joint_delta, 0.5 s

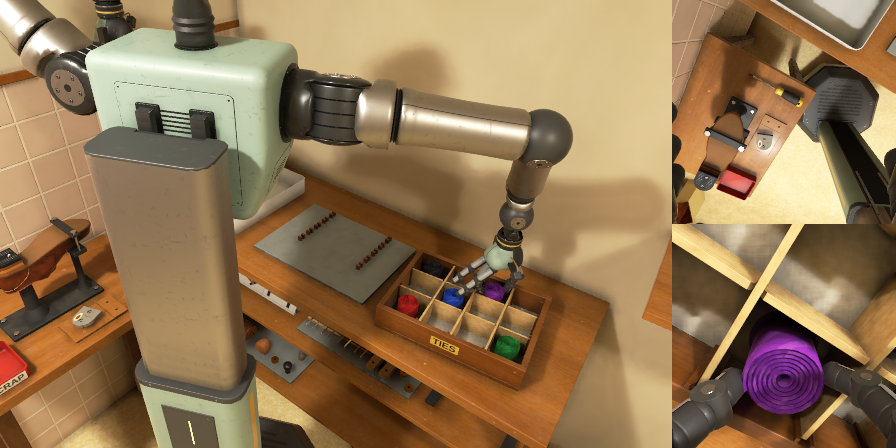R joints 75 83 -121 83 -43 3 -17, 333 -618 76, 1 0 -100, -33 94 -1, 47, tips 0 -33 144, 23 104 128, 0 31 146, -23 104 128. L joints -1 129 16 128 -73 38 -130, 372 371 507, 0 0 -100, 0 -100 0, 126, tips 0 76 145, 23 -74 147, 0 -74 147, -23 -74 147. Torso joints 927. Base. Camera -703 -396 951, 80 16 -58, 22 -97 4

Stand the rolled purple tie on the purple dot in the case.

R493494498494510502502504t500497500i500500500m500501500r500500500 L499500500500500500500500 B500500500
